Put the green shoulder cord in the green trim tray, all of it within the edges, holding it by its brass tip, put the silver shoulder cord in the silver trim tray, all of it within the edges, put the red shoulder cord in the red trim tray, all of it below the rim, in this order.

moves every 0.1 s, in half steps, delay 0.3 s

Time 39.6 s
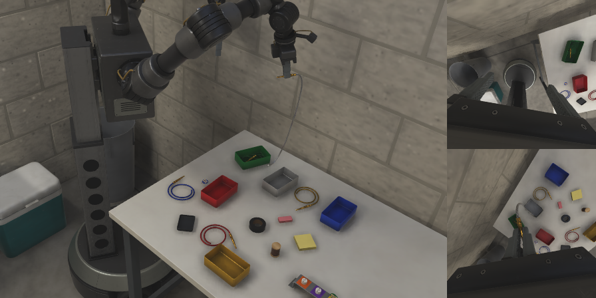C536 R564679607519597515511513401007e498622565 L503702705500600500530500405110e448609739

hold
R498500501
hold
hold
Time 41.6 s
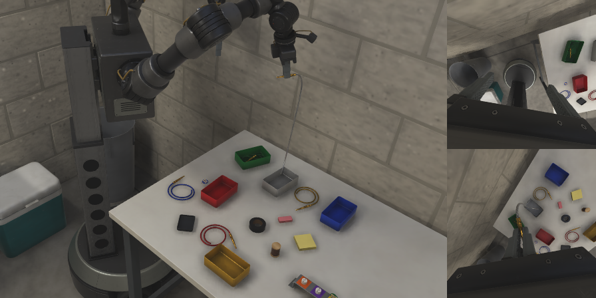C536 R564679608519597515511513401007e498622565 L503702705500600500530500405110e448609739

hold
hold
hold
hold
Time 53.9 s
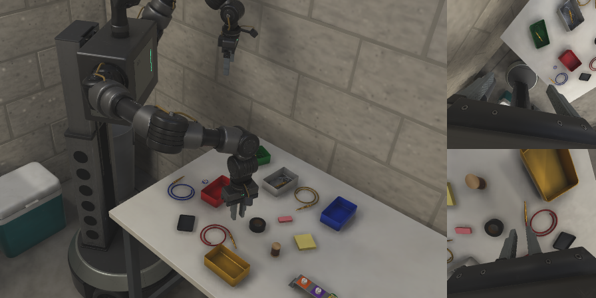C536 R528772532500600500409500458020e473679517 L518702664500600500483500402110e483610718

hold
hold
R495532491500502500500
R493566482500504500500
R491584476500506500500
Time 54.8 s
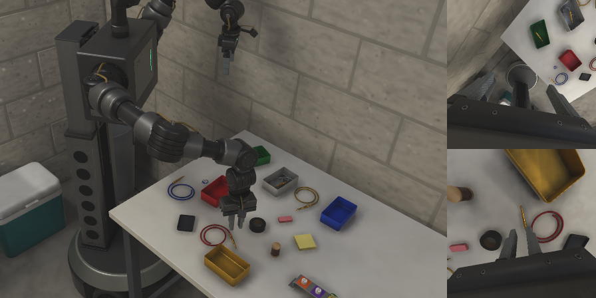C536 R527784529500600500405500470020e473688516 L518702664500600500483500401110e483610719

R498518501
R501508502
hold
hold
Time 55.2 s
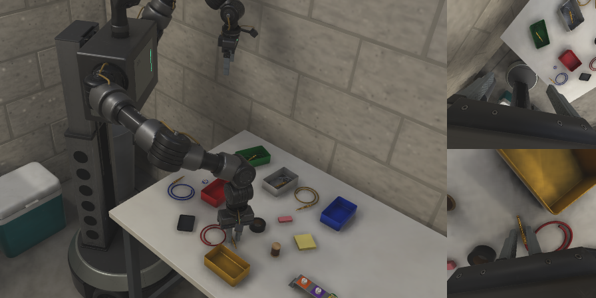C536 R526794527500600500404500471020e474694517 L518702664500600500483500402110e483610719

hold
R500502500500500500480
hold
hold
hold
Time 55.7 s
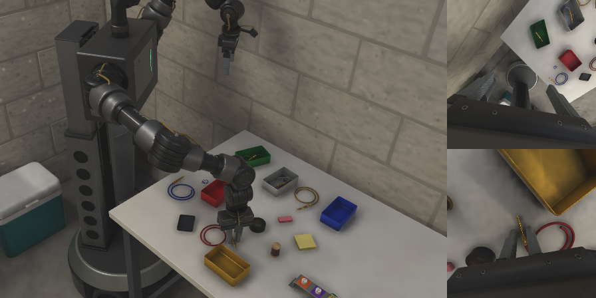C536 R526795528500600500404500471020e474695517 L517702664500600500483500402110e483610718

R499490498
R499472498
R500446500
R498424501
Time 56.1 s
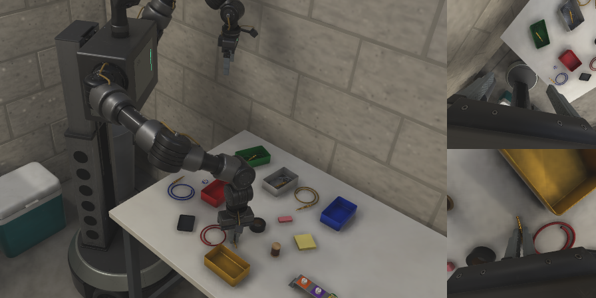C536 R526795528500600500404500471007e474695517 L518702664500600500483500401110e483610718

R496406501e481438487
R492398499500502500500
R490394498
R489392496502502499500e478430495
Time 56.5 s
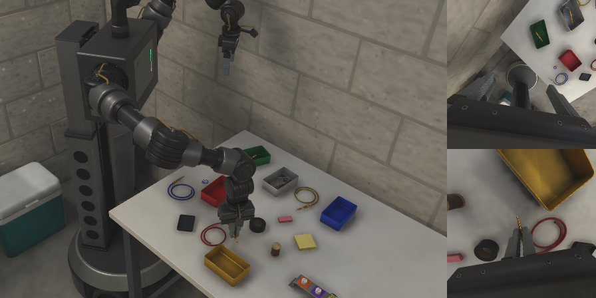C536 R526783527500600500404500471007e471686515 L518702664500600500483500402110e483610718

R489392496502504499500e475424498
R487388497502504499500e471416503
R486390499500506497500e470424504
R486390496500506497500e467422507
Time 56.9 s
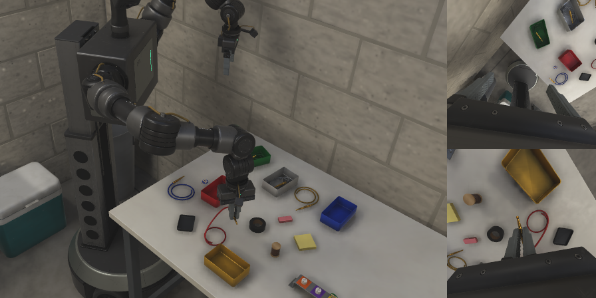C536 R524764527501600500404501472007e467676513 L518702664500600500483500402110e483610718

R486390496502506496500e464428507
R487390497503506495500e461426512
R487392497502508493500e458432512
R490390498502508490500e457430517
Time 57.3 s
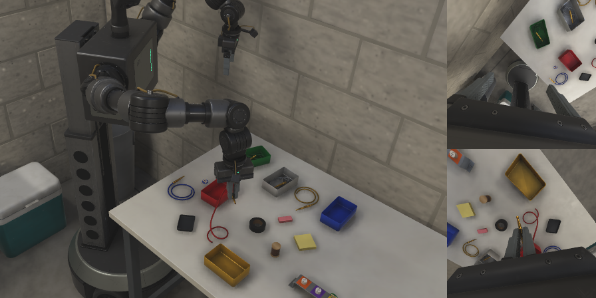C536 R521741526504600500403504476007e460660513 L518702664500600500483500401110e483610718

R493390504504508489500e460438518
R496392511504508489500e463446518
R497392521503508487500e464442525
R500392531504508486500e465442529
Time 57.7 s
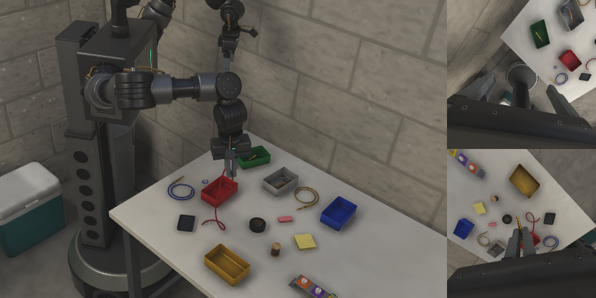C536 R519719525509600502402510481007e452645516 L518702664500600500483500402110e483610718

R500398544504508489500
R499408552503508495500e489446546
R500428562501508502500e501444557
R502446571501508507500e516450562
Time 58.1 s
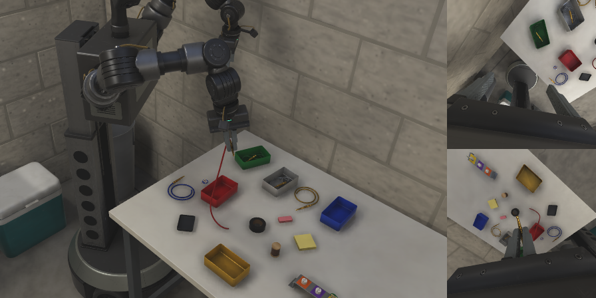C536 R518697529519598504403519487007e444634520 L518702664500600500483500402110e483610718

R502466584499506511500e524456566
R502484592499506514500e526462569
R501496595499506514500e531470565
R501500588500506513500e532480557
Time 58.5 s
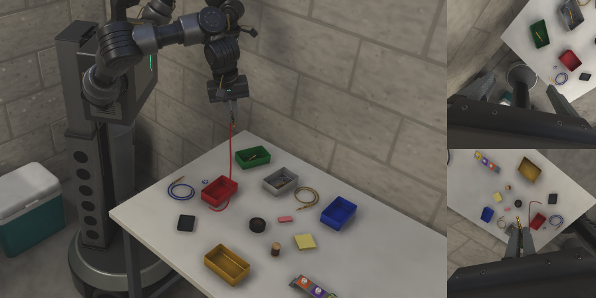C536 R518681542519598504402520493007e443623531 L517702664500600500483500402110e483610718

R500502578499504511500e526480556
R499502568499504511500e520480556
R499500558498502510500
R500498547499502508500
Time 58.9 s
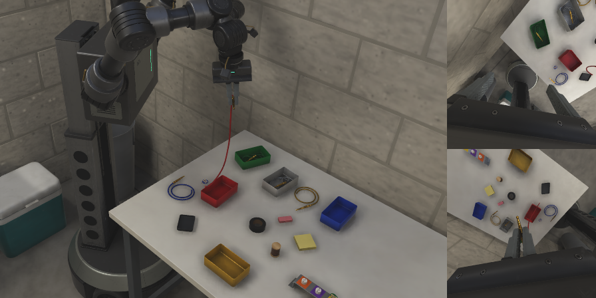C536 R518679560510599502401510497007e449616544 L518702664500600500483500402110e483610718

R499498537499502506500
R501500526499500506500
R500500516
hold
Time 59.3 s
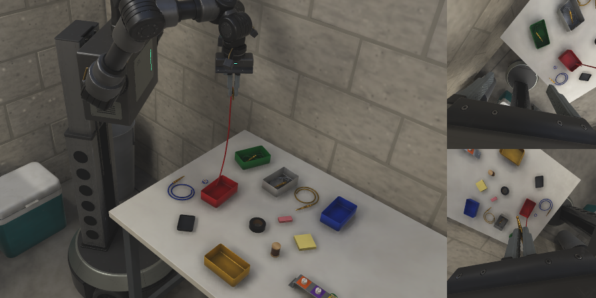C536 R518679573503600500400503499007e454613555 L518702664500600500483500402110e483610718

hold
hold
hold
hold
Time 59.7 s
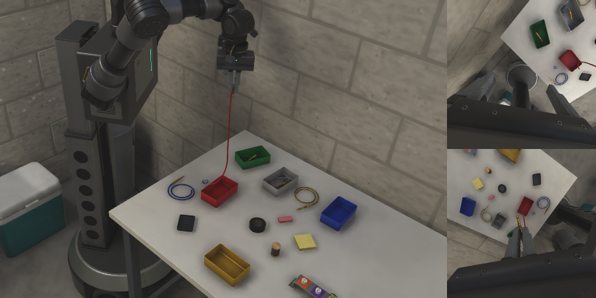C536 R518679577501600500400501499007e456613558 L518702664500600500483500402110e483610718

hold
hold
hold
hold
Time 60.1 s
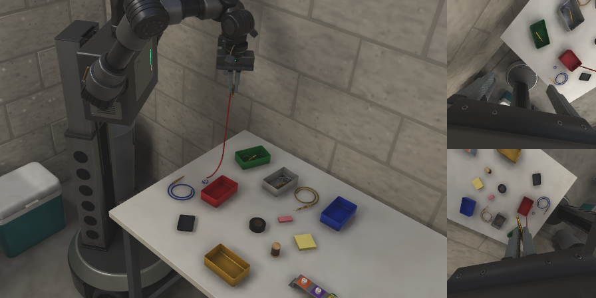C536 R518679576501600500400501499007e456613558 L518702664500600500483500402110e483610718

hold
hold
hold
hold
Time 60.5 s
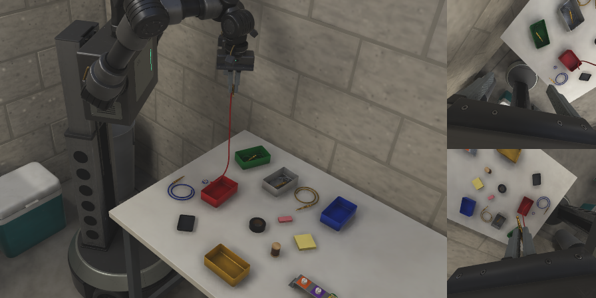C536 R518679577501600500400501499007e456613558 L518702664500600500483500402110e483610718

hold
hold
hold
hold
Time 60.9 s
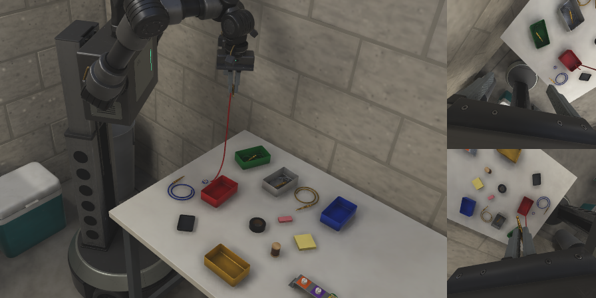C536 R518679577501600500400501499007e456613558 L518702664500600500483500402110e483610718

hold
hold
hold
hold
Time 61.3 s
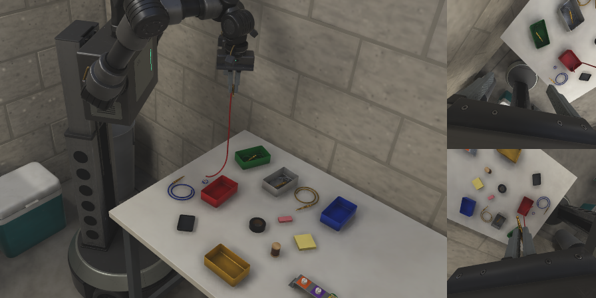C536 R518679577501600500400501499007e456613558 L518702664500600500483500402110e483610718

hold
hold
hold
hold
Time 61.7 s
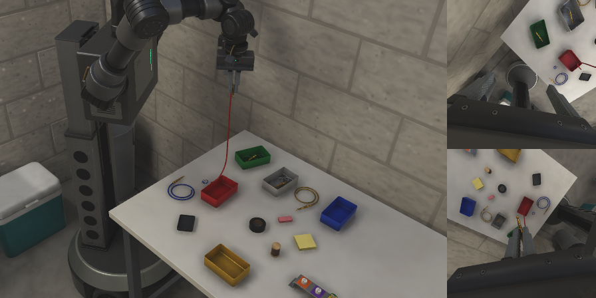C536 R518679577501600500400501499007e456613558 L518702664500600500483500402110e483610718

hold
hold
hold
hold
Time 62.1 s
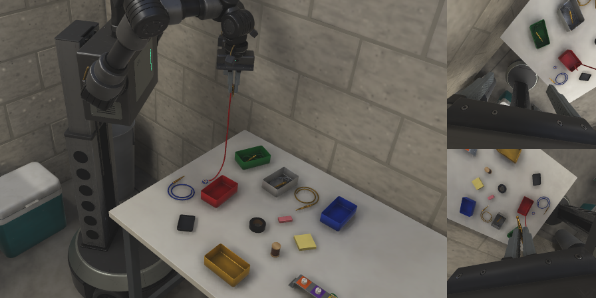C536 R518679577501600500400501499007e456613558 L518702664500600500483500402110e483610718

hold
hold
hold
hold
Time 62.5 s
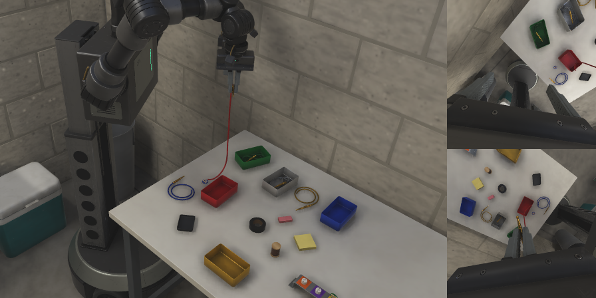C536 R518679577501600500400501499007e456613558 L518702664500600500483500402110e483610718

hold
hold
hold
hold
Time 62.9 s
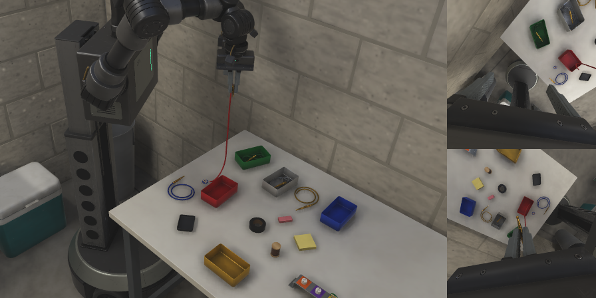C536 R518679577501600500400501499007e456613558 L518702664500600500483500402110e483610718

hold
R501512502
R503528500
R504546499500502500500
R506558498
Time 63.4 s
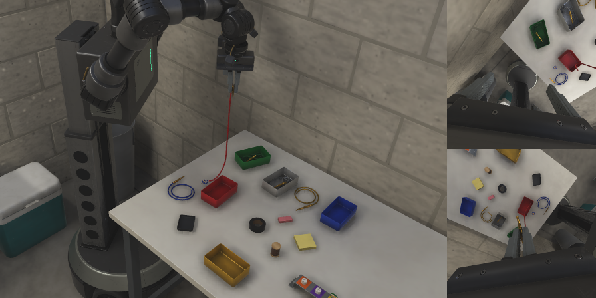C536 R518679577501600500400501499007e456613558 L518702664500600500483500402110e483610718

R507568496
R509572495500498500500
R515572487500492500500e526532475
R523572478500486500500e526532481
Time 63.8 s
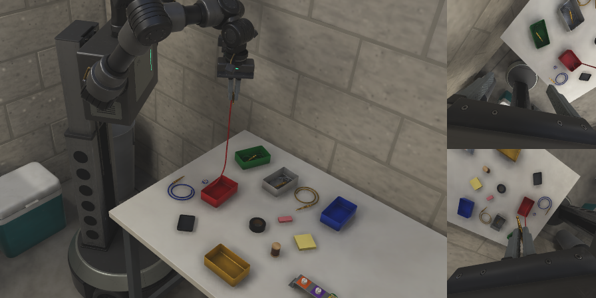C536 R519687576500600500400500500007e459617553 L518702664500600500483500402110e483610719

R524570475500484500500
R517572473500486500500e529546466
R492576475500500500500e518554446
R464582475500518500500e500554435
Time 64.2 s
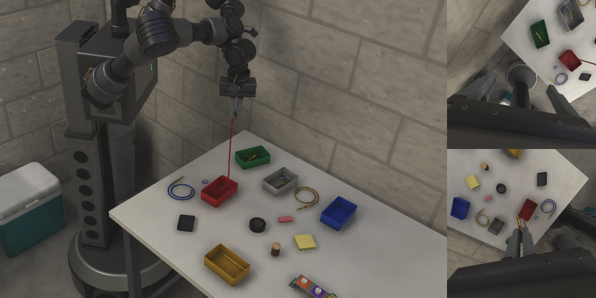C536 R522702574500600500400500495007e464624548 L518702664500600500483500402110e483610719

R435584478502538499500e482548429
R419582481502552499500
R422580494500552500500
R434584508500548500500
